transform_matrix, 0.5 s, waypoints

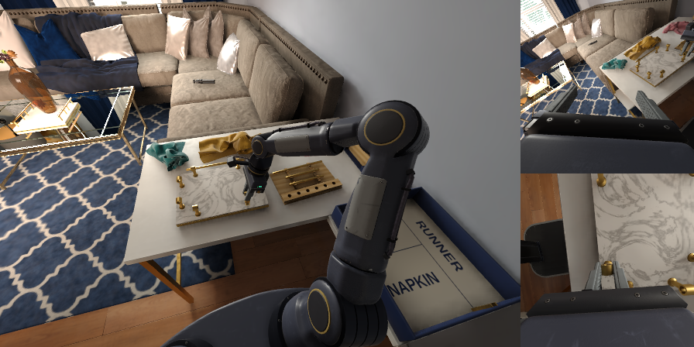R 476 -125 79, 2 31 -95, 100 -8 -1, 20. L 377 443 370, 81 -41 -42, -56 -73 -38, 110. Base. Head -19 47. Camera 47 -25 669, 64 -22 -74, -33 -94 0
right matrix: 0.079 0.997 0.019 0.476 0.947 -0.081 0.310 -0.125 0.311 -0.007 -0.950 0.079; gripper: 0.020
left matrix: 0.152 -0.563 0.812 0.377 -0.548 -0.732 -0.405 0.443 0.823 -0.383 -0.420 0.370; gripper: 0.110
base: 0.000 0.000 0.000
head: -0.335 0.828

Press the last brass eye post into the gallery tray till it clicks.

right matrix: 0.080 0.997 0.019 0.476 0.947 -0.082 0.311 -0.125 0.311 -0.006 -0.950 0.067; gripper: 0.000
left matrix: 0.151 -0.563 0.813 0.377 -0.548 -0.732 -0.405 0.443 0.823 -0.384 -0.419 0.370
